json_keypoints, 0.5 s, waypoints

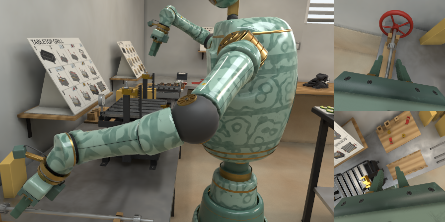R 400 -435 394, 37 0 -93, -25 -96 -10, 34. L 588 461 75, 64 1 -77, -1 -100 -1, 36. Base. Camera 199 1003 484, 8 -96 -27, -100 -9 3
{"right": {"points": [355.8, -434.8, 505.5, 407.1, -409.1, 396.7, 393.8, -460.8, 391.5]}, "left": {"points": [510.9, 460.5, 167.2, 587.6, 433.1, 74.7, 587.9, 489.5, 75.4]}, "base": [0.0, 0.0, 0.000]}

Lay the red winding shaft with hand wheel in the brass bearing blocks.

{"right": {"points": [355.8, -435.0, 505.5, 407.1, -409.3, 396.7, 393.8, -461.0, 391.5]}, "left": {"points": [510.7, 460.3, 153.4, 587.8, 433.0, 61.2, 588.1, 489.4, 62.0]}}
